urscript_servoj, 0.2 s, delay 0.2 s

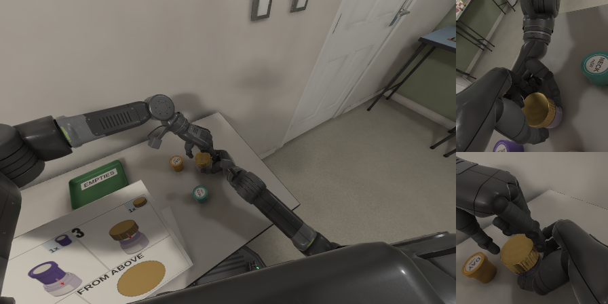R joints 2 16 -33 117 -6 -45 90, 439 -11 29, 36 77 -53, 91 -42 0, 33, tips 14 13 124, 15 78 125, 6 45 62, -10 43 56, -22 42 51. L joints 86 25 -98 84 116 -57 -60, 442 0 69, 0 1 -100, 32 95 0, 44, tips 15 -6 124, 15 -87 125, 6 -43 74, -10 -41 66, -21 -39 60. Torso joints 286. Base. Camera 87 -15 568, 58 -13 -81, -21 -98 1
servoj([0.0402, 0.2839, -0.5812, 2.0467, -0.1037, -0.7835, 1.5749]) # right
rq_move(167) # right
set_thumb([0.014, 0.013, 0.124]) # right
set_index([0.015, 0.078, 0.125]) # right
set_middle([0.006, 0.045, 0.062]) # right
set_ring([-0.010, 0.043, 0.056]) # right
set_little([-0.022, 0.042, 0.051]) # right
servoj([1.4928, 0.4287, -1.7047, 1.4735, 2.0329, -0.9900, -1.0497]) # left
rq_move(137) # left
set_thumb([0.015, -0.006, 0.124]) # left
set_index([0.015, -0.087, 0.125]) # left
set_middle([0.006, -0.043, 0.074]) # left
set_ring([-0.010, -0.041, 0.066]) # left
set_little([-0.021, -0.039, 0.060]) # left
set_torso([0.286])
set_base([0.000, 0.000, 0.0000])

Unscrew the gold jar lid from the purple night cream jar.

servoj([0.0407, 0.2824, -0.5819, 2.0478, -0.1066, -0.7845, 1.5738]) # right
rq_move(207) # right
set_thumb([0.014, 0.044, 0.117]) # right
set_index([0.019, 0.048, 0.117]) # right
servoj([1.4695, 0.1131, -1.6533, 1.0179, 2.0986, -1.6422, -1.9389]) # left
set_thumb([0.015, -0.005, 0.124]) # left
set_middle([0.006, -0.044, 0.074]) # left
set_little([-0.021, -0.040, 0.059]) # left
set_torso([0.285])
